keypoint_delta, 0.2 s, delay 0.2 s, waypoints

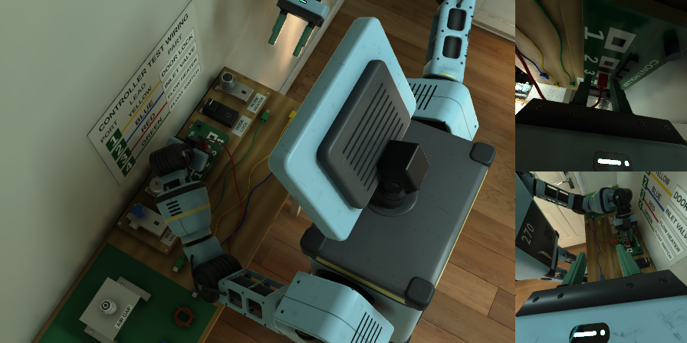R 72 1058 767, -43 53 -74, -86 0 50, 55. L -147 1353 631, 30 80 52, -87 1 49, 34. Base. Camera 1421, 1 92 38, 100 -1 0

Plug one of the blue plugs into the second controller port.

R500499498498500501499501502 L497417450499493511500503497 B499500500
